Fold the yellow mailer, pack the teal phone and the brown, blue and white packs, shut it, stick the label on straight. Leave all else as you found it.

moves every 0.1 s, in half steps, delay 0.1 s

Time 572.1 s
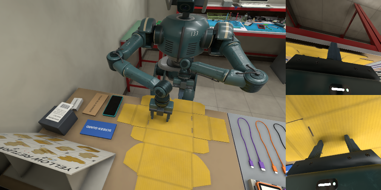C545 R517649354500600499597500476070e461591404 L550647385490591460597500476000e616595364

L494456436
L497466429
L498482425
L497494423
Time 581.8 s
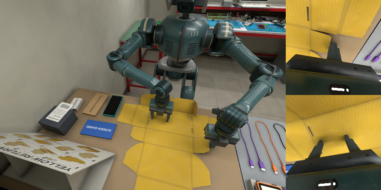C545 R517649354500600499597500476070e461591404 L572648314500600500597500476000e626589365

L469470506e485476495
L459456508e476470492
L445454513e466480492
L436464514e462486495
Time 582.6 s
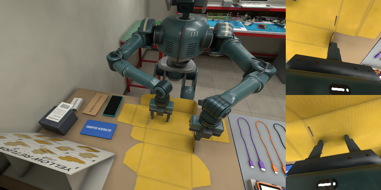C545 R517649354500600499597500476070e461591404 L552638319495600501597505476000e616585363

L443534513502500512500
L457544508502500508500
L472546503
L484540501
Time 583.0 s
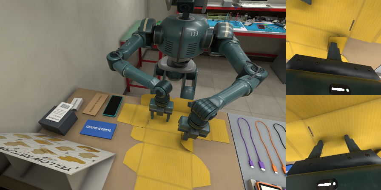C545 R517649354500600499597500476070e461591404 L542644322489599502596512476000e610589363

L492526500
L498508498
L507484497
L517462493
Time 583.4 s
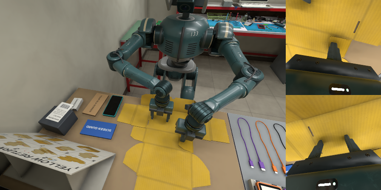C545 R517649354500600499597500476070e461591404 L541648322488599502596512476000e608591363

L534452487499500496500
L548456485500500492500
L562468482497500486500
L570480480496500480500
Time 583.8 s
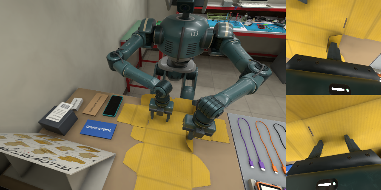C545 R517649354500600499597500476070e461591404 L548638320492600502597508476000e612587363

L573492480
L568498481499500494500
L544502485
L515502493
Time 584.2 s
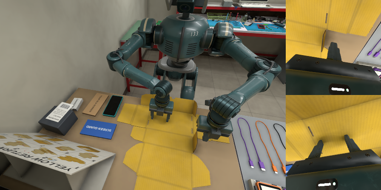C545 R517649354500600499597500476070e461591404 L563636317500600499597500476000e620584363

hold
hold
hold
R498514502502498500460 L509502527502500500540
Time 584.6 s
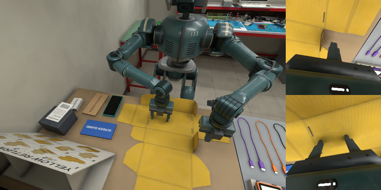C545 R517649354500600499597500476070e461591404 L563636317500600499597500476000e622584364

R498496502502498500460 L519500555502500500540
R493456505496500501460 L516500570502500500540
R485414509492500502460 L501500569500500500540
R478398521490500502460 L473502560502500500540
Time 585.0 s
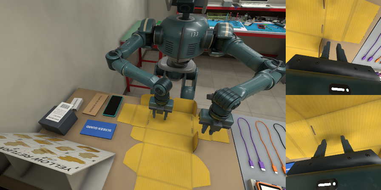C545 R516643355500600498597500476042e460589404 L566636327500600500597500476025e629584365

R474410534490500502462 L452506548504500499540
R465438560490500502500 L436510539506500499540
R459466583490500502500e432474558 L433512535504500499540
R455484596490500502500e431484566 L433514531504500499540
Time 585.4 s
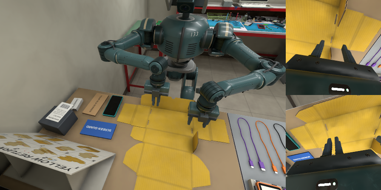C545 R510627365498600491597500476006e451580410 L556637337501600502597500476061e626585364

R458490598492502502500 L434518529504500499534
R466496600492502502500 L442526526
R477508600493500503500 L453534519502500500500
R491534589493500503500 L472540512
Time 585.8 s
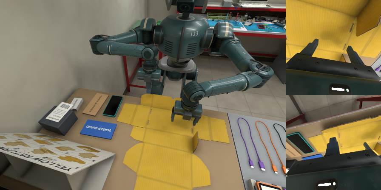C545 R502626385496599483597499476000e437578425 L543641343501600505597500476097e615587363

R499560567494500501500 L489544504
R501582524 L498542500
R496590489 L500538500
R495562483 L500524498
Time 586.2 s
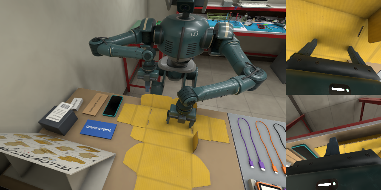C545 R501639395495598480597500476000e433584432 L540650344501600505597500476099e611591363

R497524493 L500518498
R499504496
hold
hold
hold
